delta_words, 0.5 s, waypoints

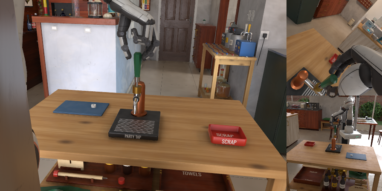R -19 151 839, 0 100 1, 100 0 7, 34, tips 22 39 176, 33 94 178, 9 94 178, -14 57 94, -30 55 84. Camera 443, 1 34 94, 100 -3 0

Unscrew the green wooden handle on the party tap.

R right 1 down 1 away 1 tipnear 1 cw 42 close 11t500504501i500494500m500493500r500500500l500500500
